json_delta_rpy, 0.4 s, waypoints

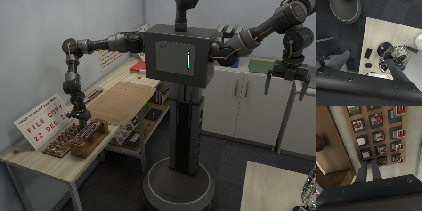R 333 -523 34, 0 0 -100, 4 -100 0, 15. L 354 525 501, 0 0 -100, 0 100 0, 110. Base. Camera 1315 448 976, -77 -36 -52, -41 91 -2

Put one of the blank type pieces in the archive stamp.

{"right": {"position": {"x": 6.1, "y": 15.0, "z": 95.9}, "rotation": {"roll": 0.0, "pitch": -0.1, "yaw": 0.0}, "grip": 0.07}, "left": {"position": {"x": -0.1, "y": 0.1, "z": 0.0}}, "base": {"forward": 0.1, "left": 0.0, "turn_left": 0.0}}
